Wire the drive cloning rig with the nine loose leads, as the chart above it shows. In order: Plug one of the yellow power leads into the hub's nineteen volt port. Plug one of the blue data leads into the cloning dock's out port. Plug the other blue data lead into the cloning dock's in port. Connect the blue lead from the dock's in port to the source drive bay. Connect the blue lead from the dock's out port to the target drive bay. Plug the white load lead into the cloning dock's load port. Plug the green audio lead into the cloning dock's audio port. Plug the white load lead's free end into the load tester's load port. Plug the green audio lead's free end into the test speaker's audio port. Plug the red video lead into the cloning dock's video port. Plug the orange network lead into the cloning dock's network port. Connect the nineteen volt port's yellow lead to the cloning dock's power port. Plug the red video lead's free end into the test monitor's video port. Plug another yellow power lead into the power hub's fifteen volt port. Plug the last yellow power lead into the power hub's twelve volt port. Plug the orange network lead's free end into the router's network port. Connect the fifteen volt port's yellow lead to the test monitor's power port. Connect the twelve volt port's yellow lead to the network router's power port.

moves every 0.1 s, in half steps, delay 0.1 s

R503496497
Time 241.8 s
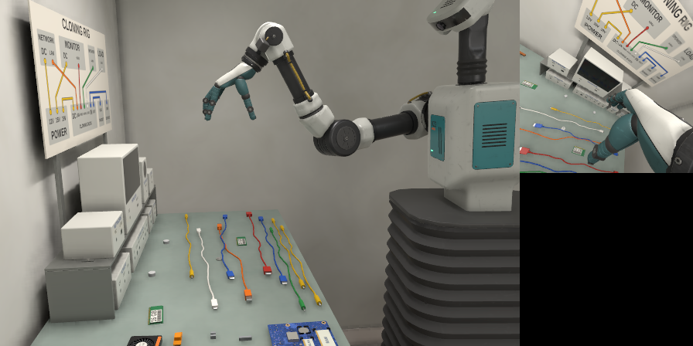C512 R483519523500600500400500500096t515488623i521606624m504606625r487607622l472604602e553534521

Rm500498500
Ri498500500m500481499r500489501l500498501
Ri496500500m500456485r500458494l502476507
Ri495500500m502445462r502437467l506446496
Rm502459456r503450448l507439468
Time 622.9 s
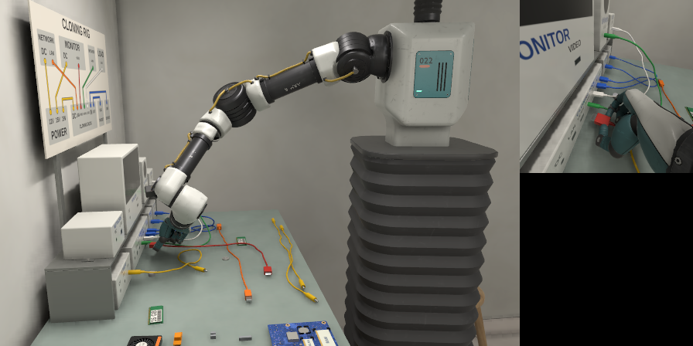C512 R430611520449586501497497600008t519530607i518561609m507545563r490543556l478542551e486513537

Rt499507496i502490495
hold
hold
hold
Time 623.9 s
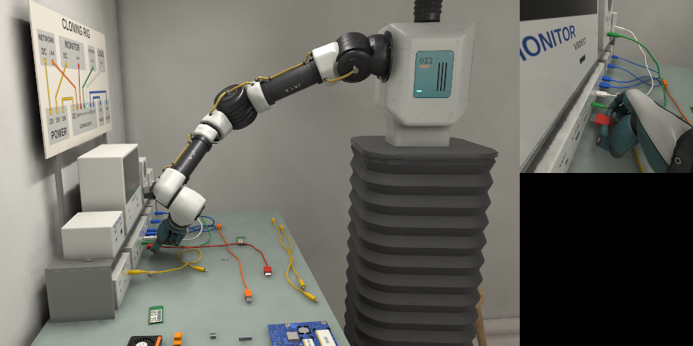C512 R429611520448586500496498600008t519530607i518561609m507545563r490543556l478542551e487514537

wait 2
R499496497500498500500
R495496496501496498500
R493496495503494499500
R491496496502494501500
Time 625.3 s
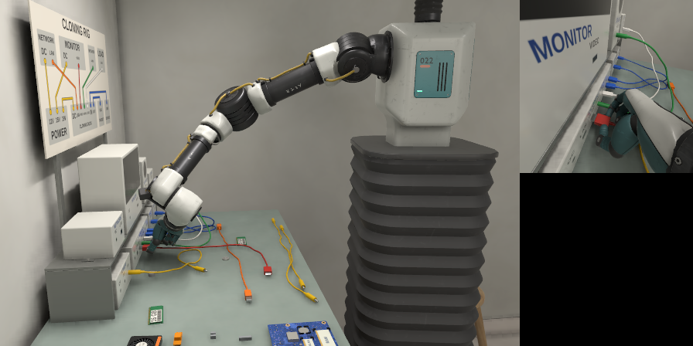C512 R426612519449586498491497600008t519530607i518561609m507545563r490543556l478542551e487515536

R500498500t500512494i503486493
R498496499t500513493i503485492
R496494498t500515492i503484491
R494494499t501516491i502483489
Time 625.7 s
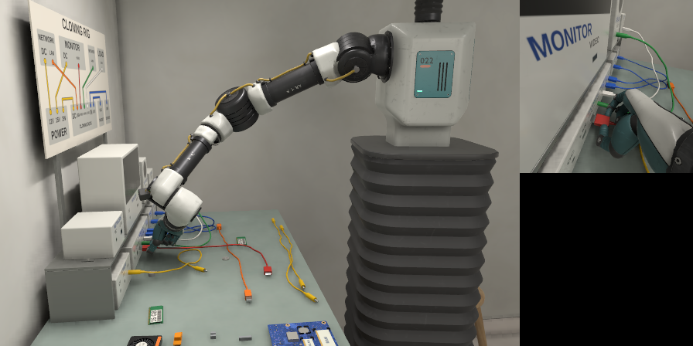C512 R426612519449586499492497600007t518530607i519560609m507545563r490543556l478542551e487516536

hold
hold
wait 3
R496496498
R499496497
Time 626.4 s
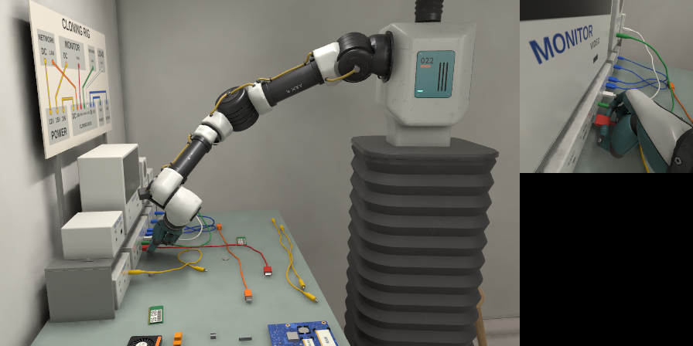C512 R426612519449586498492497600007t518531607i519561609m507545563r490543556l478542551e487515536

R501496498
R503496497
R505496498
R507496499
R509496499t502512494i502486492
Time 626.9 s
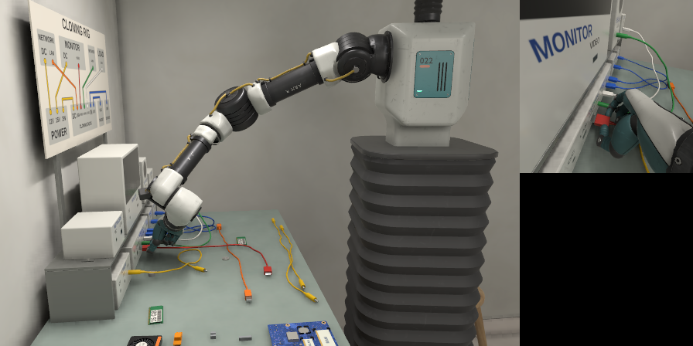C512 R426612519449586498491497600007t518530607i519561609m507545563r490543556l478542551e487515536

R509494499t501507496i501490495
hold
R504496500
hold
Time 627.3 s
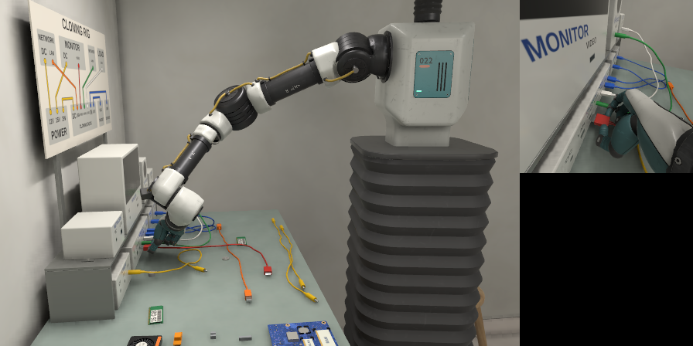C512 R427611519449586498491497600008t519530607i519560609m507545563r490543556l478542551e487514536

hold
R503496499
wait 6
R501494498
R499492497499500502500
R496492498
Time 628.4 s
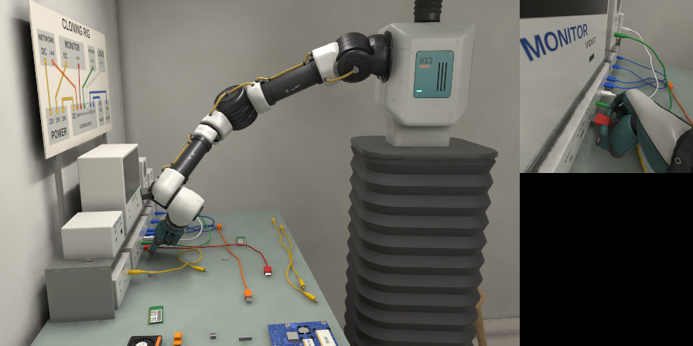C512 R427611519449586498492497600008t519530607i518560609m507545563r490543556l478542551e487515536

R496494498
R497496501
R500500500
R502502501
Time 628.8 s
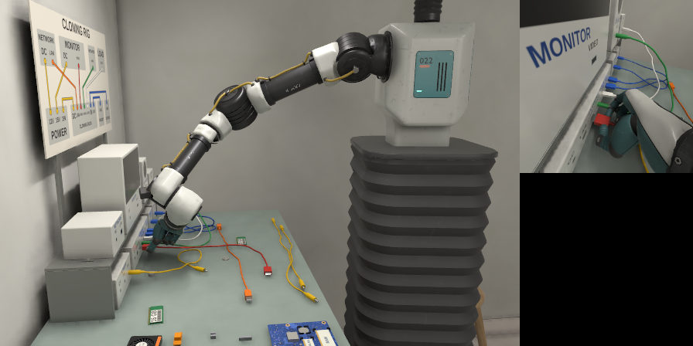C512 R426611519448586498492497600008t519530607i518560609m507545563r490543556l478542551e487514536

R501502503
R501502503t501509495i502489494
Rt501511494i502488493
R500498500t500513493i502486492
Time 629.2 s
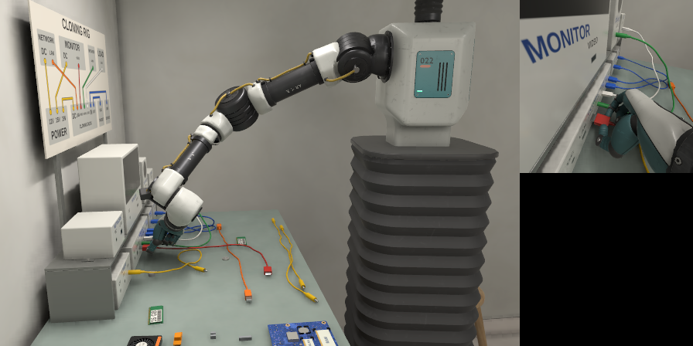C512 R426612519448586498492497600008t520530607i519560609m507545563r490543556l478542551e487515536

R498496499t500514492i502485491
R498494499t500516491i503484490
R496494498i502483489
R494494493t502516491i497482488
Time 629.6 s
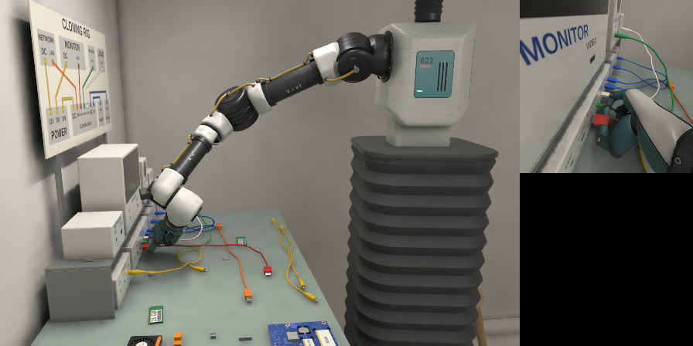C512 R426612520448586499492497600007t518531607i524560609m507545563r490543556l478542551e487515536

R495496496t501516491i499482489
hold
hold
R498498499
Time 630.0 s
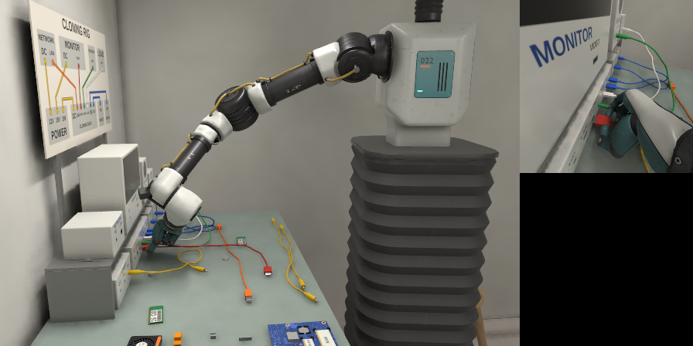C512 R425611519448586498492497600007t517531607i518561609m507545563r490543556l478542551e487515536

hold
hold
R496498498
R494498498
hold
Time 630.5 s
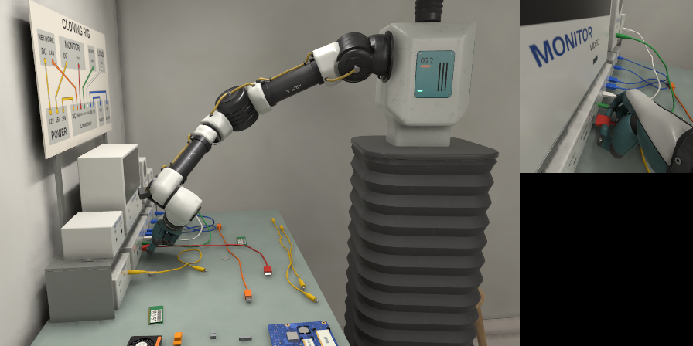C512 R425611519448586498492497600007t517531607i518561609m507545563r490543556l478542551e487515536

hold
R496498498
R498496499
R500496500
R503496499
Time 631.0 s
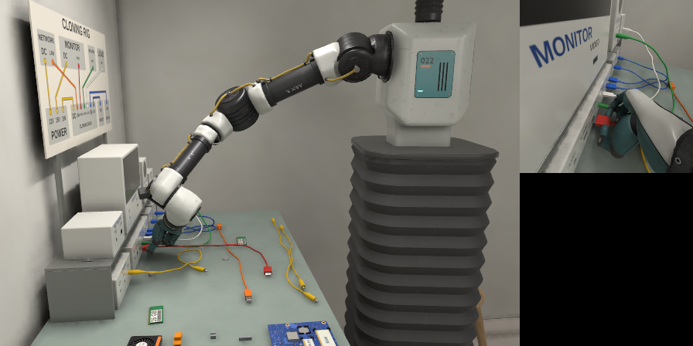C512 R425611519448586498492497600007t517531607i518561609m507545563r490543556l478542551e487515536

R504496500
R507496499
R509496499
R511496500t501512494i502485492
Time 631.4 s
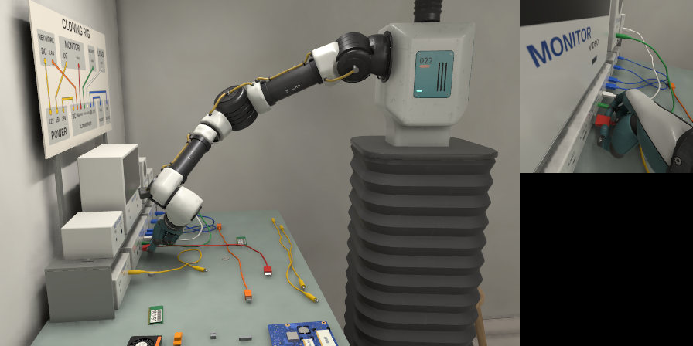C512 R426611519448586498492497600007t517531607i518561609m507545563r490543556l478542551e487515536

Rt501508496i502489494
hold
hold
hold
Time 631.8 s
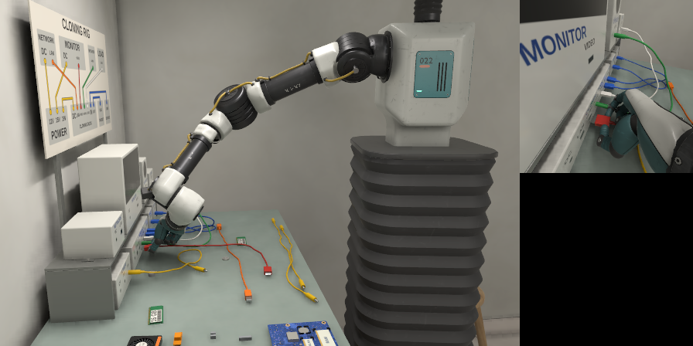C512 R427611519448586498492497600007t518531607i519561609m507545563r490543556l478542551e487514536

hold
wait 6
R503496499499506502500
R505496498498510504500
R505498498499514506500
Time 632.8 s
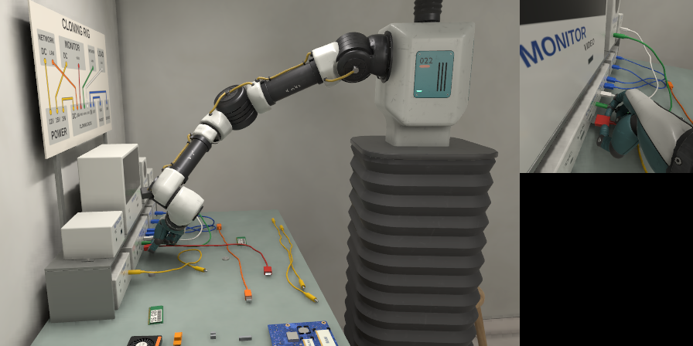C512 R427611519448585499494498600007t518531607i519561609m507545563r490543556l478542551e487514536

R505498498499514506500
hold
hold
hold
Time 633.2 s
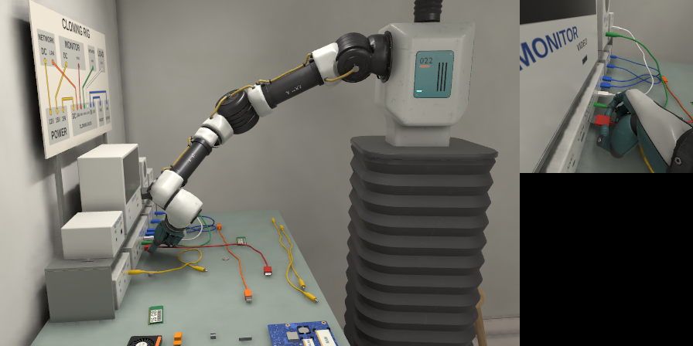C512 R427611519445584502501498600007t518531607i519561609m507545563r490543556l478542551e488517535

hold
hold
R502496501
R500496500
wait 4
R498494499501502498500
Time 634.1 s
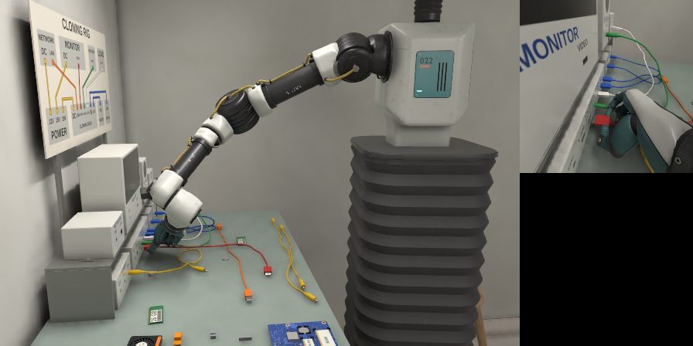C512 R427611519445584502501498600007t518531607i519561609m507545563r490543556l478542551e488517535

R496494498
R494496498
R498500499
R500500500
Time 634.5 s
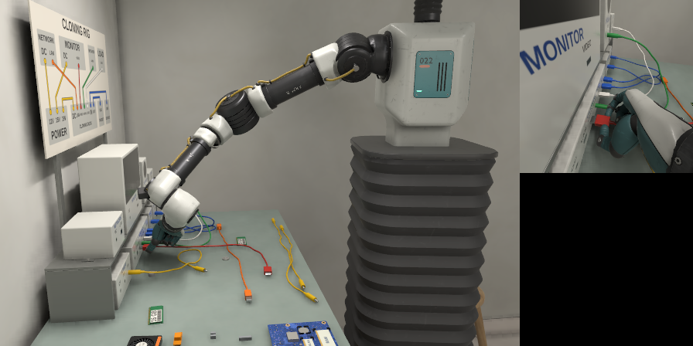C512 R426611519446584503502497600007t518531607i519561609m507545563r490543556l478542551e488517535

R501502503
Rt501510495i501488494
R500500500t501511494i501486492
R498496499t501513493i502485491
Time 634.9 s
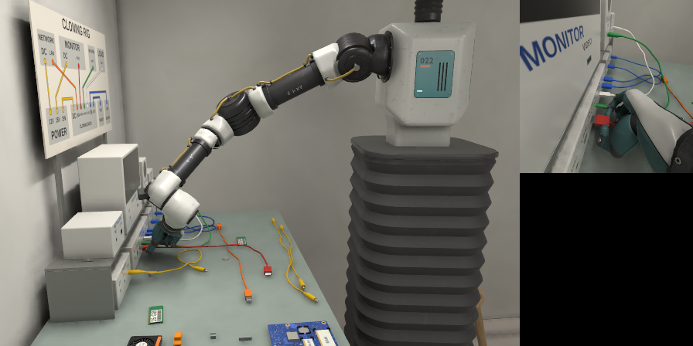C512 R425612519446584503502497600007t518531607i519561609m507545563r490543556l478542551e488518534

R498496499t501514492i503484490
R496496500t501516491i504482489
Rt501517491
R496496498
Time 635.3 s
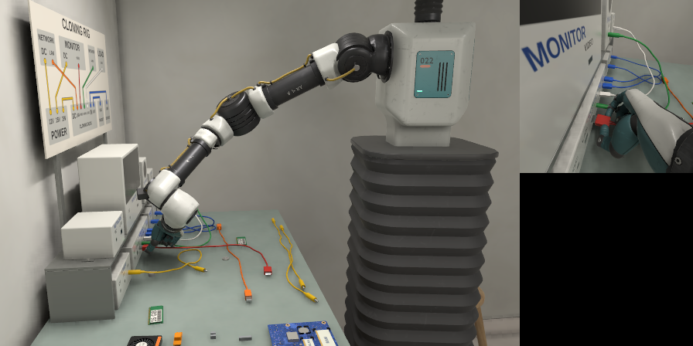C512 R425612519446584503502497600007t518531607i518561609m507545563r490543556l478542551e488518534

hold
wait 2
R496496500
R494496499
hold
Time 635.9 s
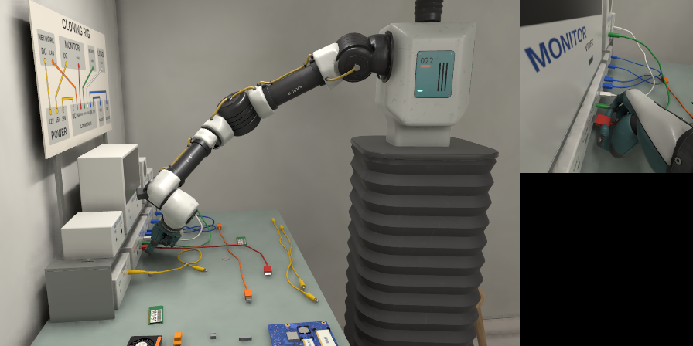C512 R425612519446584503502497600007t517531607i518560609m507545563r490543556l478542551e488518534

hold
hold
R496496498
R498496499
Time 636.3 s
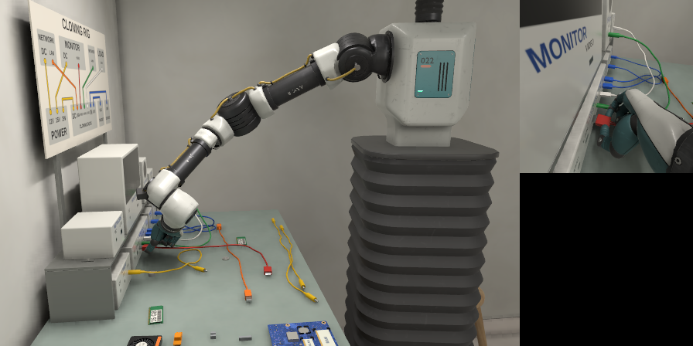C512 R425612519446584503502497600007t517531607i518560609m507545563r490543556l478542551e488519534

R501496498
R503496499
R504496500
R506496501
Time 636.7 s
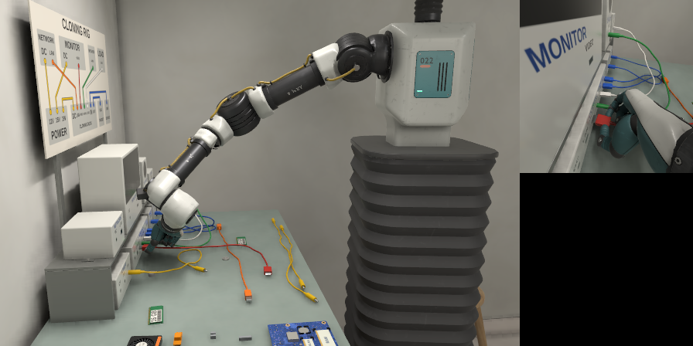C512 R425612519446584503502497600007t517531607i518560609m507545563r490543556l478542551e488518534

R509496499
R509496499t501513493i503486492
R507496499t501508496i502490496
hold
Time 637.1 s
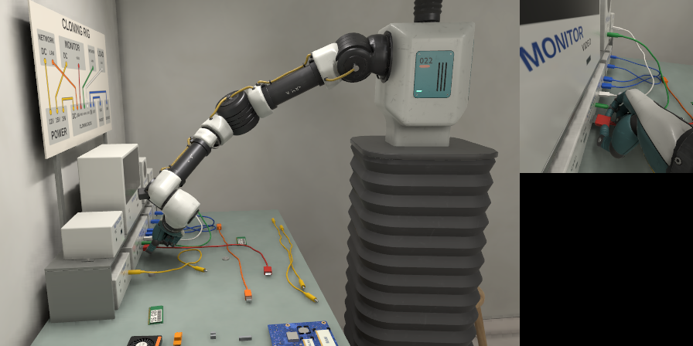C512 R426612519446584503502497600007t517531607i518560609m507545563r490543556l478542551e488518535

Ri501490495
hold
hold
hold
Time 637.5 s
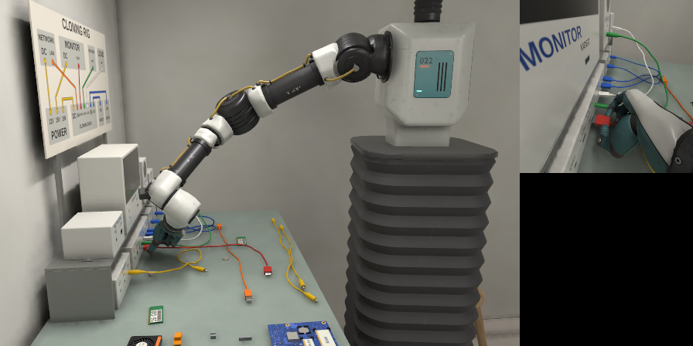C512 R426612519446584503502497600007t518531608i519560609m507545563r490543556l478542551e488518535

hold
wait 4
R503494499502498501500
R503492497507494499500
R501490498509494499500
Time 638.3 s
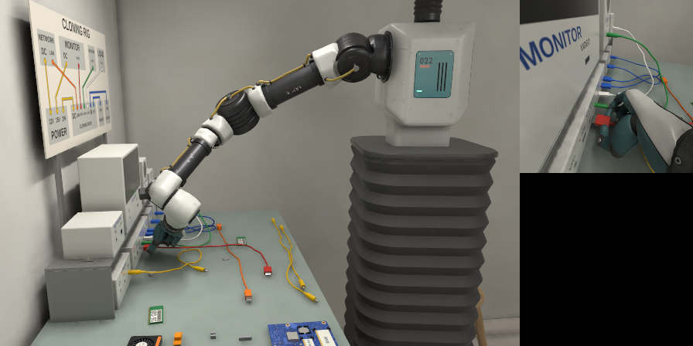C512 R426611519446584503501497600007t518531608i519560609m507545563r490543556l478542551e488518535

R497492497507494499500
R496496498
R498500499
R502502501
